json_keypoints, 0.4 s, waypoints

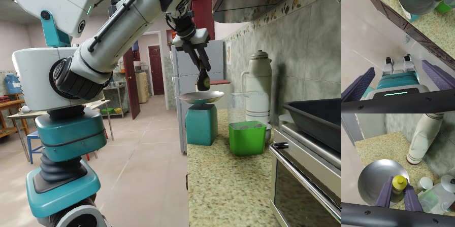R 544 -238 351, 65 13 -75, 19 -98 0, 25. L 303 -33 453, 0 0 -100, 0 -100 0, 128. Camera -82 -747 377, 61 75 -26, 75 -65 -9
{"right": {"points": [466.1, -252.6, 440.6, 539.9, -215.5, 350.7, 548.5, -259.7, 350.7]}, "left": {"points": [303.1, -33.2, 572.8, 303.2, -107.2, 452.8, 303.2, 40.8, 452.8]}}

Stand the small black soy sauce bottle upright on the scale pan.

{"right": {"points": [515.0, -198.6, 402.9, 588.9, -160.7, 314.0, 597.9, -198.7, 314.0]}, "left": {"points": [303.2, -33.0, 572.8, 303.2, -107.1, 452.9, 303.1, 40.9, 452.7]}}
